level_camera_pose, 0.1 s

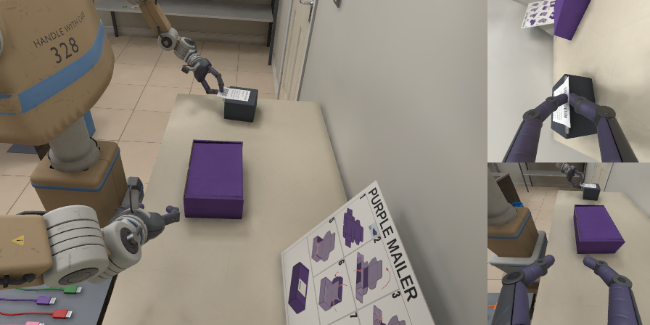R -153 541 458, 4 57 82, 100 0 -4, 45, tips 0 -31 146, 0 31 146. L -52 622 1103, 62 34 -71, -43 90 6, 0, tips 0 5 145, 0 -8 146. Base. Camera 702, 4 66 75, 100 -6 0
R462635364504557582600500496045t500500500i500500500 L487655526562534429457590506000t500500500i500500500 B500500500

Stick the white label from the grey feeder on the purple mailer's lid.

L486652526560537429454589507000t500487493i500522489
